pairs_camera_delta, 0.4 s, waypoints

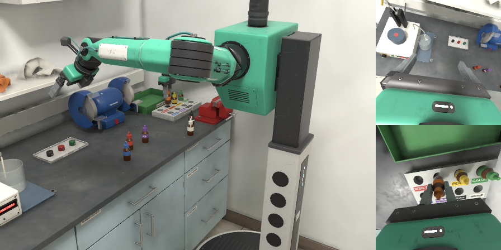R -116 -168 2258, -1 92 39, 53 -33 78, 30. L -394 -119 1299, -60 49 63, 54 -34 77, 110. Base. Camera 832, 1 -92 -39

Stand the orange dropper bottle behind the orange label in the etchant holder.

R: position x=-1 y=+3 z=+1 grip=-10 | L: position x=+0 y=+0 z=+0 rotation rx=+0.1 ry=+0.0 rz=+0.0 | base forward=+0 left=+0 turn_left=+0.0
